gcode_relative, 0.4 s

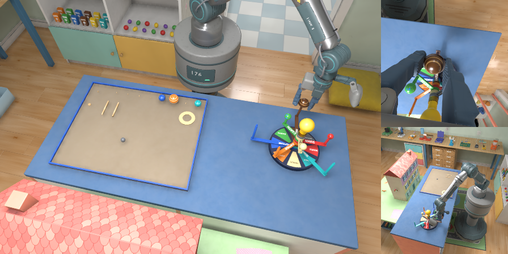R 383 482 135, -1 1 -100, 18 98 1, 40. Base. Camera 1154 190 1009, -54 -14 -83, -22 97 -1

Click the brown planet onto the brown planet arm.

G91 G1 X0.0 Y0.0 Z-1.4 A-0.4 B0.1 C-0.1 S51.6
